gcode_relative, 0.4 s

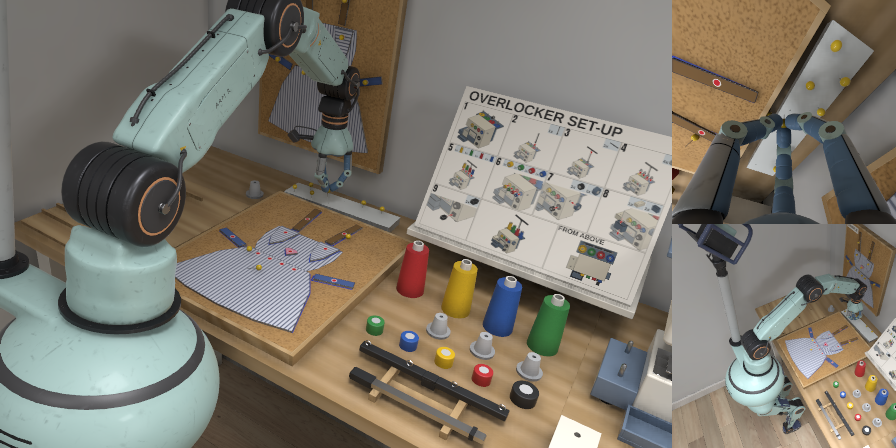R 602 35 51, -1 0 -100, 100 -3 -1, 5, tips 0 -11 146, 9 5 146, -8 5 146. Base. Camera -525 -574 668, 78 40 -49, 50 -86 9

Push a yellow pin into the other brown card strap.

G91 G1 X-66.7 Y-5.4 Z1.7 A0.8 B1.6 C0.1 S0.0
